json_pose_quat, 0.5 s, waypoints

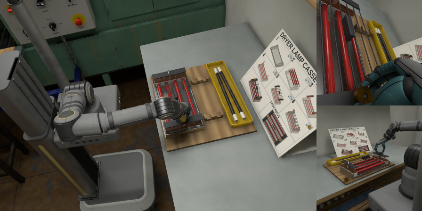R 465 -128 101, -1 -1 -100, 68 74 -2, 22, tips 13 22 104, 21 56 105, 6 58 105. Base. Camera 438 -778 1009, -6 63 -78, 99 -8 -13
{"arm": {"position": [0.465, -0.128, 0.101], "rotation": [0.001, -0.364, -0.931, 0.008], "gripper": 0.022, "thumb": [0.013, 0.022, 0.104], "index": [0.021, 0.056, 0.105], "middle": [0.006, 0.058, 0.105]}, "base": [0.000, 0.000, 0.000]}

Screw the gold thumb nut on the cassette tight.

{"arm": {"position": [0.464, -0.127, 0.102], "rotation": [0.003, -0.822, -0.569, 0.003], "gripper": 0.007, "thumb": [0.013, 0.035, 0.101], "index": [0.019, 0.049, 0.103], "middle": [0.005, 0.051, 0.103]}}
